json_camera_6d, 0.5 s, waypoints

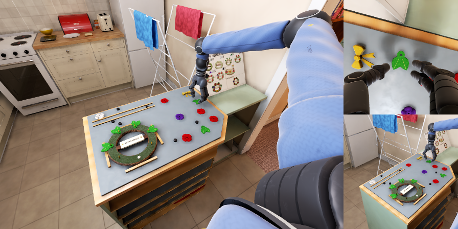R 181 -120 1056, 0 73 68, 62 53 -57, 54, tips 0 -39 176, 15 38 178, -15 37 178. Base. Camera 683, 0 -73 -68
{"arm": {"position": [0.181, -0.120, 1.056], "rotation": [0.783, -0.424, 0.456, 0.622, 0.533, -0.573], "gripper": 0.054, "thumb": [0.000, -0.039, 0.176], "index": [0.015, 0.038, 0.178], "middle": [-0.015, 0.037, 0.178]}, "base": [0.000, 0.000, 0.000]}

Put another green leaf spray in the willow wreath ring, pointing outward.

{"arm": {"position": [0.181, -0.106, 1.071], "rotation": [0.783, -0.424, 0.455, 0.622, 0.534, -0.573], "gripper": 0.036, "thumb": [0.000, -0.030, 0.176], "index": [0.015, 0.028, 0.178], "middle": [-0.015, 0.028, 0.178]}, "base": [0.000, 0.000, 0.001]}
